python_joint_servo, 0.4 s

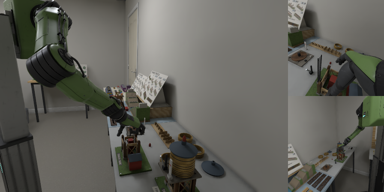R joints -45 52 107 -23 89, 294 -382 131, 18 29 -94, 85 -53 -1, 96, tips 15 -12 123, 23 105 125, 6 105 125, -10 40 66. Torso joints 909. Base. Camera -224 -899 524, 74 62 -26, 65 -76 3
arm.servo_j([-0.792, 0.914, 1.869, -0.409, 1.554])
arm.gripper.move(0.096)
arm.move_thumb(0.015, -0.012, 0.123)
arm.move_index(0.023, 0.105, 0.125)
arm.move_middle(0.006, 0.105, 0.125)
arm.move_ring(-0.010, 0.040, 0.066)
torso.move(0.909)
base.move(0.000, 0.000, 0.000)

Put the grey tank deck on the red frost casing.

arm.servo_j([-0.799, 0.996, 2.026, -0.603, 1.590])
arm.gripper.move(0.074)
arm.move_thumb(0.015, 0.004, 0.125)
arm.move_index(0.023, 0.091, 0.125)
arm.move_middle(0.006, 0.090, 0.125)
